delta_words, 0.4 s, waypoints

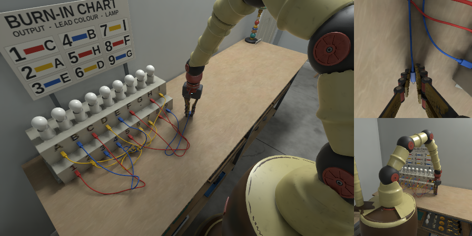R 87 657 715, -1 100 1, -96 -1 29, 12. Base. Camera 688, 2 70 72, 100 -2 0

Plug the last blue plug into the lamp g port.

R left 16 up 93 near 10 tipaway 1 ccw 16 close 12 B500500500
